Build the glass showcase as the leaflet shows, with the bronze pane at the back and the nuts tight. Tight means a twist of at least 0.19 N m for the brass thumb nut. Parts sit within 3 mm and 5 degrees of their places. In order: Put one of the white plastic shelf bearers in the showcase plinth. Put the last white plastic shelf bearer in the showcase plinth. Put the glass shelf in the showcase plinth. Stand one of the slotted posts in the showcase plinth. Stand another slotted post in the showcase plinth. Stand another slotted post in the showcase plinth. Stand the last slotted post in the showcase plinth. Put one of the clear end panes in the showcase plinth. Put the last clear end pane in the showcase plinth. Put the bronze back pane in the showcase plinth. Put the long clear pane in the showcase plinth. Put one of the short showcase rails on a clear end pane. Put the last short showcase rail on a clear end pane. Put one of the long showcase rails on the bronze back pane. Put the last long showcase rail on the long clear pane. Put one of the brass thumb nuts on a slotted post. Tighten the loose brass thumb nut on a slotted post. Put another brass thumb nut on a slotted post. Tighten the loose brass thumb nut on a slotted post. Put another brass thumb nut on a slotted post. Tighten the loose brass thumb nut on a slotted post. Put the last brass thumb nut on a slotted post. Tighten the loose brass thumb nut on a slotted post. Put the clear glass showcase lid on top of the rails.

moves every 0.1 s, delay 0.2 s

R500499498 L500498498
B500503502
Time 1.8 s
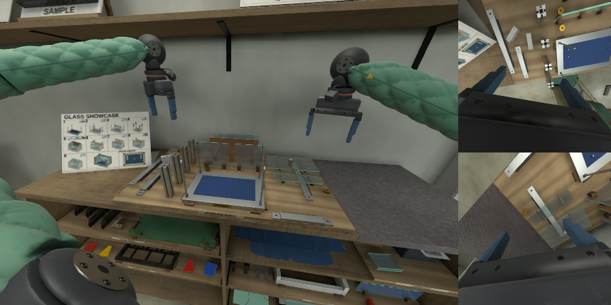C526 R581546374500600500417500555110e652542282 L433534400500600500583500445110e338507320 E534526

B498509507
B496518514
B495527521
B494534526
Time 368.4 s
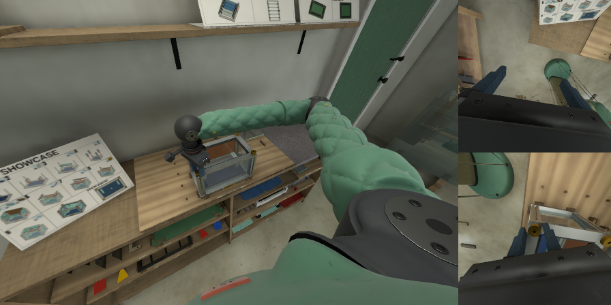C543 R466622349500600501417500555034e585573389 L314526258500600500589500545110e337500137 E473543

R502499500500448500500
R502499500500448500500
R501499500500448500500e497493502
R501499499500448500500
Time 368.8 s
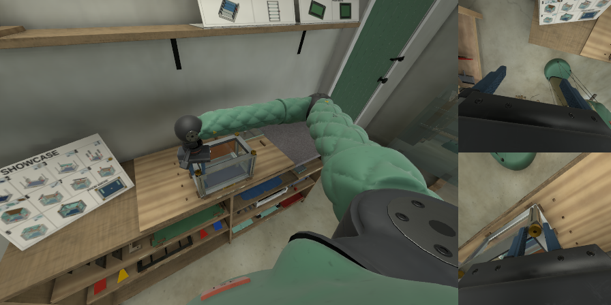C543 R466622349500600500402500480034e585570389 L314526258500600500589500545110e337501137 E473543

R501499499500448500500
R502498500500449500500
R502498500500449500500
R501499499500451500500e496493502
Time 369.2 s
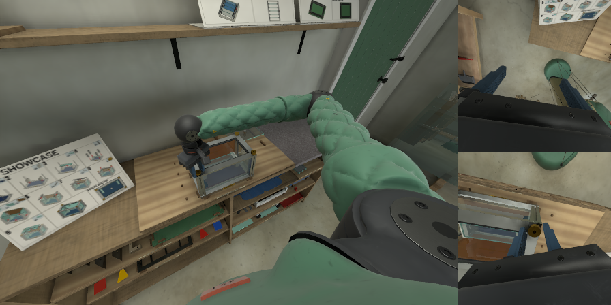C543 R466622349500600500445500416034e585568390 L314526258500600500589500545110e337501137 E473543

R501499499500469500500
hold
hold
hold
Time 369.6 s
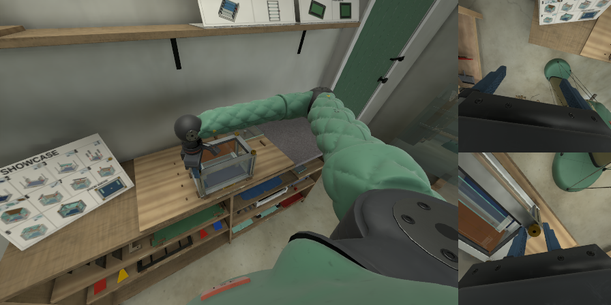C543 R466622349500600500499500400034e585565390 L314526258500600500589500545110e337501137 E473543

R502499500500523500466
R502499500500546500500
R501499499500554500500
R501499499500556500500
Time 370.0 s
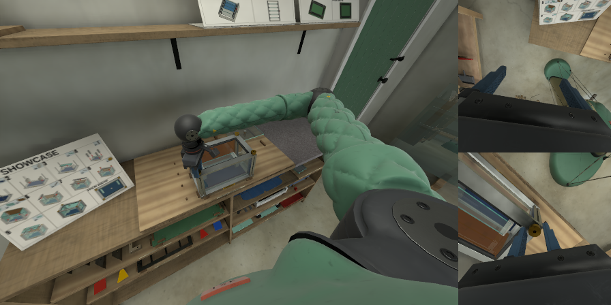C543 R466622349500600500476500403023e585565390 L314526258500600500589500545110e337501137 E473543

R501499500500555500500e496505500
R501499500500555500500
R501499500500555500500
R502499500500554500500
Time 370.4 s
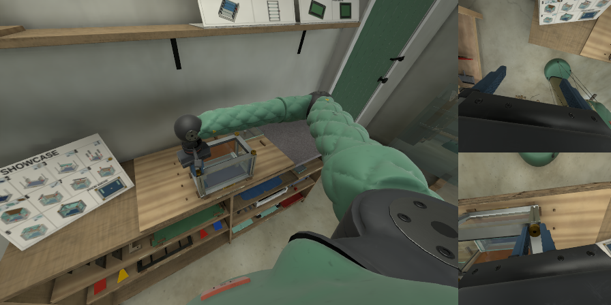C543 R466622349500600500412500453022e585569389 L314526258500600500589500545110e337501137 E473543

R502499500500555500500e498505500
R502499500500555500500
R502499500500556500500
R502499500500556500500
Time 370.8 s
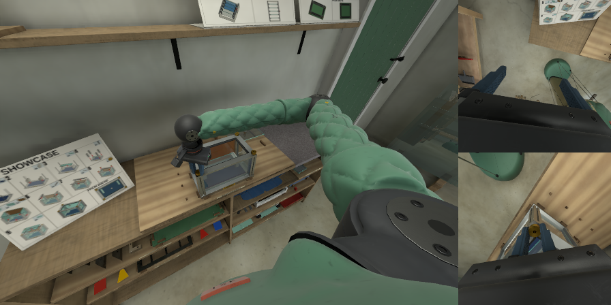C543 R466622349500600500406500533022e585571389 L314526258500600500589500545110e337501137 E473543

R502499500500555500500
R502499500500555500500e498506500
R502499500500555500500
R502499499500555500500
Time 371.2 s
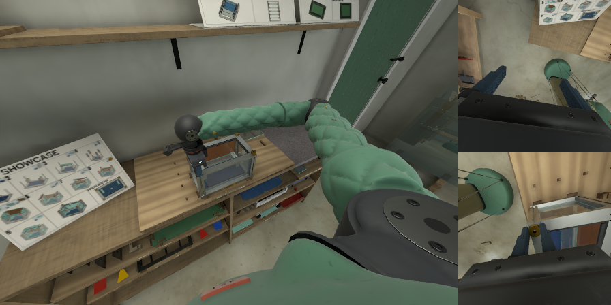C543 R466622349500600500462500592022e585575389 L314526258500600500589500545110e337500137 E473543

R502499499500554500500
R502499499500554500500
R502499499500555500500e497506500
R502499499500556500500
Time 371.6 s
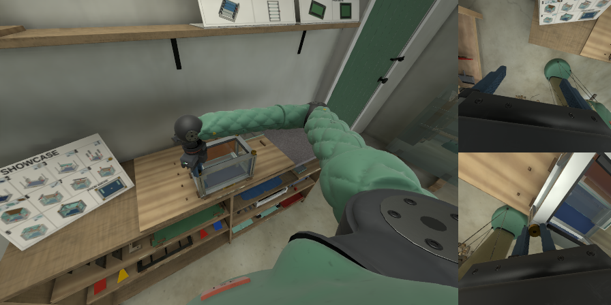C543 R466622349500600500542500591022e585578388 L314526258500600500589500545110e337501137 E473543

R502499499500555500500
R502499499500555500500
R502499499500554500500
R502499499500554501500e497509498
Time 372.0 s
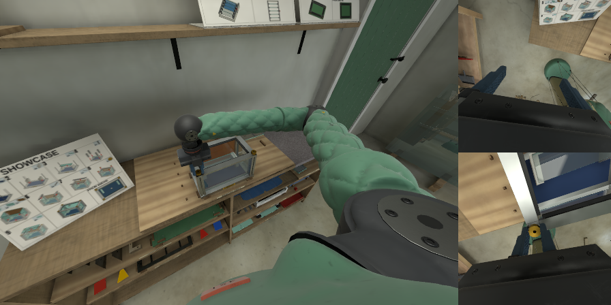C543 R466622349500600500596500529022e585581387 L314526258500600500589500545110e337501137 E473543

R502499499500554501500
R502499499500552500500
R502499499500539500500
R501499499500518500514
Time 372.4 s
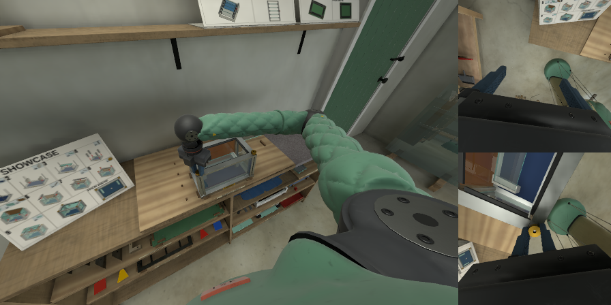C543 R466622349500600500586500449022e585586386 L314526258500600500589500545110e337501137 E473543

R501499499500488500512e498496502
R501499499500461500500
R502499499500449500500
R501499500500448500500
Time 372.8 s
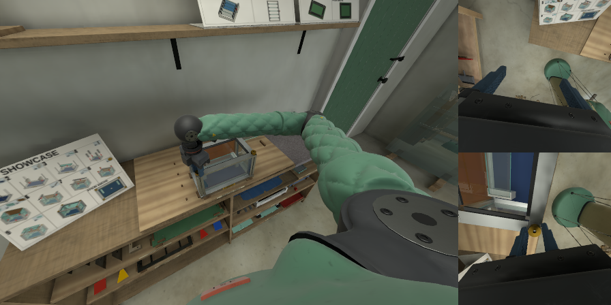C543 R466622349500600500582500443036e584587386 L314526258500600500589500545110e337501137 E473543

R501499500500447500500e499491503
R502499499500448500500
R502498499500449500500
R501498499500448500500
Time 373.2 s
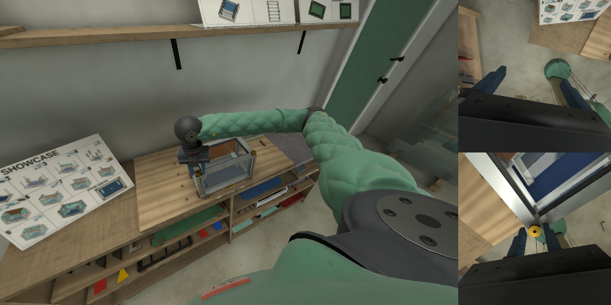C543 R466622349500600500598500518034e585583387 L314527258500600500589500545110e337501137 E473543

R501499500500449500500e498492503
R501499500500448500500
R502498500500448500500
R502499499499448500500
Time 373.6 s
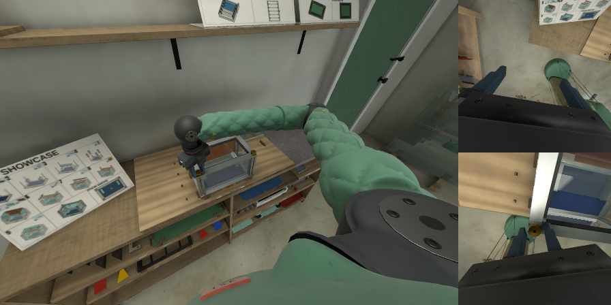C543 R466622349500600501556499583034e585579388 L314526258500600500589500545110e337500137 E473543

R501499499499449500500e498492502
R501499499500447500500
R501498500500448501500
R501499499500448500500
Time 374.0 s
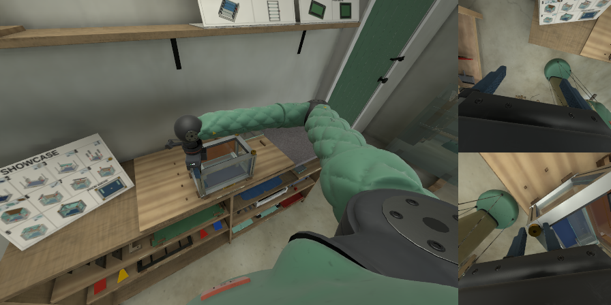C543 R466622349500600500481500598034e585576388 L314526258500600500589500545110e337501137 E473543

R502499500500448500500
R502499500500448500500e498492502
R502499500500448500500
R501498499500447500500
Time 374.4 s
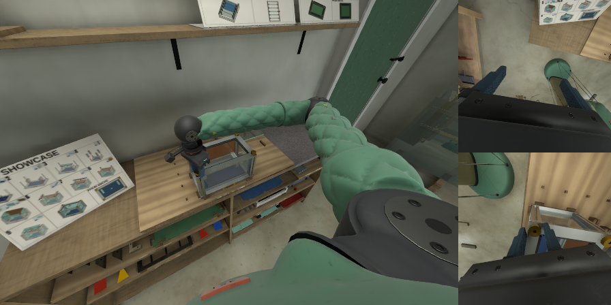C543 R466622349500600500417500556034e585574389 L314527258500600500589500545110e337501137 E473543

R501499499500448500500
R501499499500448500500e497493502
R502498499500448500500
R502498500500449500500
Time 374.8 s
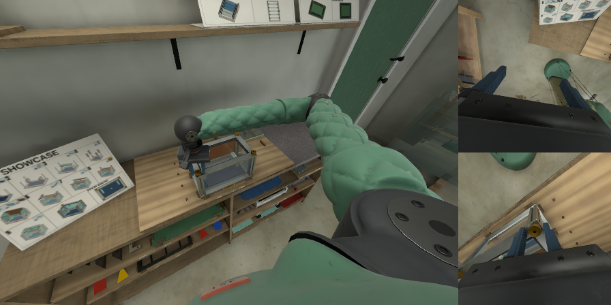C543 R466622349500600500402500479034e585571389 L314526258500600500589500545110e337501137 E473543

R502499500500449500500
R501499500500448500500e497493502
R501499500500448500500
R501499499500453500500
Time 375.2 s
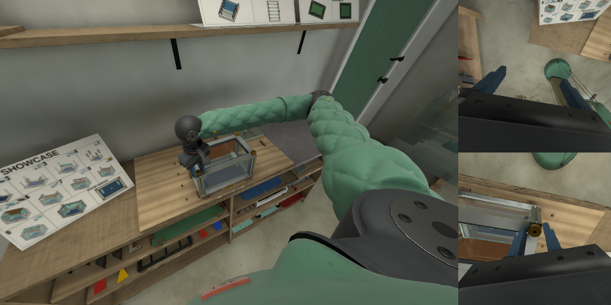C543 R466622349500600500446500416034e585568390 L314526258500600500589500545110e337501137 E473543

R502499499500470500500
hold
hold
hold
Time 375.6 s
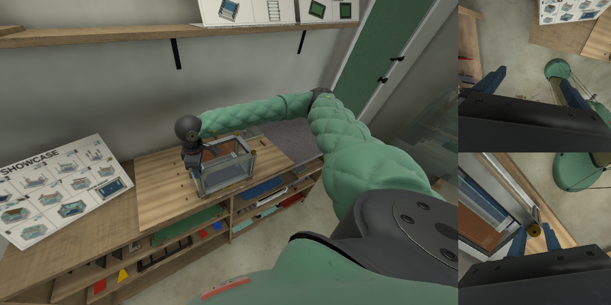C543 R466622349500600500499500400034e585565390 L314526258500600500589500545110e337501137 E473543

R501499500500523500466
R501499500500546500500
R501499499500555500500e496506500
R501499499500554500500
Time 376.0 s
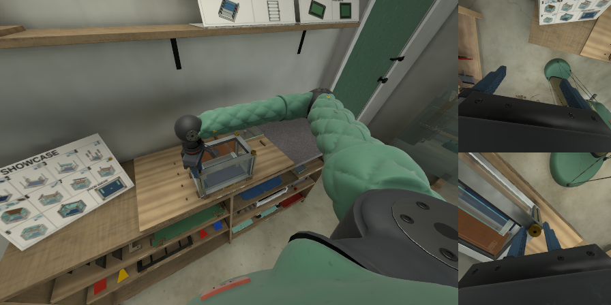C543 R466622349500600500475500403029e585566390 L314526258500600500589500545110e337501137 E473543

R501499500500555500500
R501499500500555500500e496506500
R502499500500555500500
R502499500501555500500
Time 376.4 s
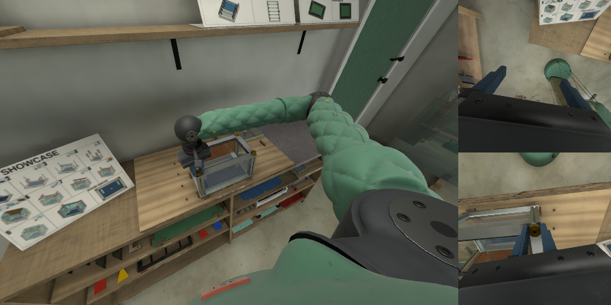C543 R466622349500600500412500453024e585569389 L314527258500600500589500545110e337501137 E473543

R502499500501556500500
R502499500500555500500e498506500
R502499500500554500500
R502499500500554500500
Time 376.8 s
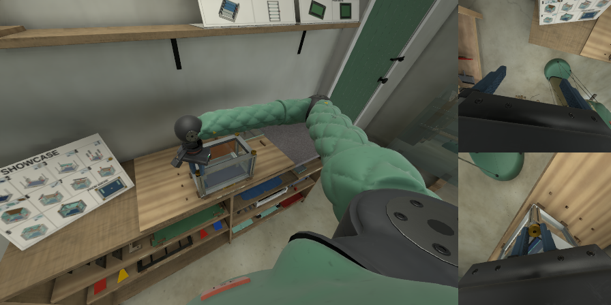C543 R466622349500600500406500534024e585572389 L314526258500600500589500545110e337501137 E473543

R502499500500555500500
R502499500500554500500
R502499499500555500500e497506500
R502499499500554500500
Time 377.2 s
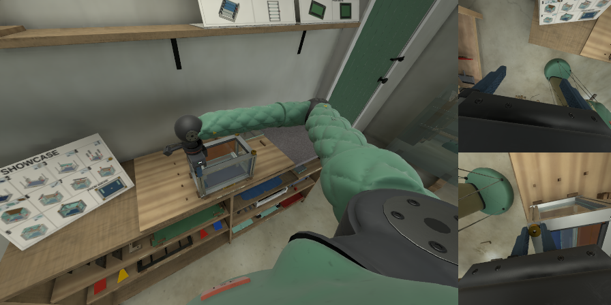C543 R466622349500600500462500593024e585575389 L314526258500600500589500545110e337501137 E473543

R502499499500556500500
R502499499500555500500
R502499499500555500500
R502499499500555500500e496507499
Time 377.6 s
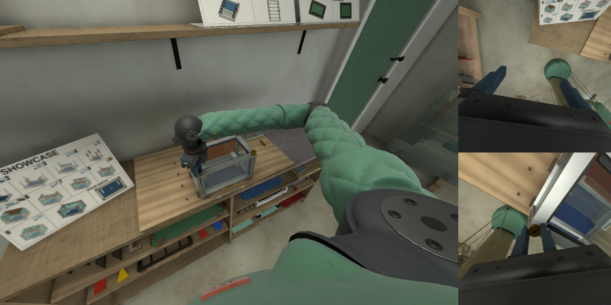C543 R466622349500600500543500590024e585578388 L314526258500600500589500545110e337500137 E473543

R502499499500555500500
R502499499500555500500
R502499499500555500500
R502499499500554500500e496508499
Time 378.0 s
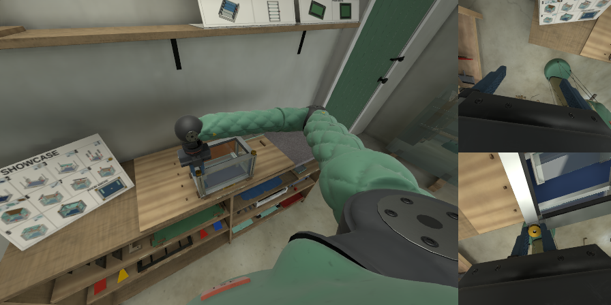C543 R466622349500600500596500529024e585582387 L314527258500600500589500545110e337501137 E473543

R502499499500555500500
R502499499500553500500
R502499499500539500500
R502499499500519500515
